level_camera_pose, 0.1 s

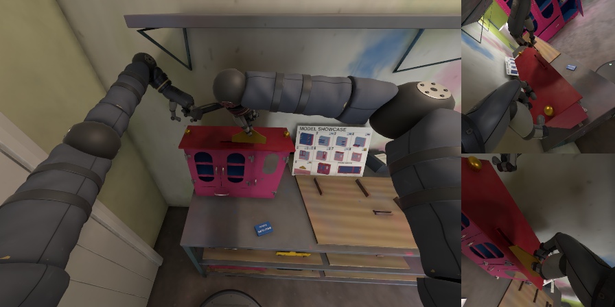R 62 298 433, 41 91 3, -3 -2 100, 0, tips 15 40 124, 23 54 126, 6 53 125, -10 43 55, -22 42 50. L -177 326 535, 0 100 0, -99 0 13, 22, tips 17 -21 106, 17 -73 107, 7 -43 74, -10 -40 66, -22 -39 60. Base. Camera 1565, 0 68 73, 100 0 0
R516575358541591503497498600000t500500500i500500500m500500500r500500500l500500500 L456581384500600500401500513022t500500500i500500500m500500500r500500500l500500500 B500500500

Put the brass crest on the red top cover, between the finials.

R508575362542591504496497600000t500512496i499494498m499494497l501499500 L456581383i499500500
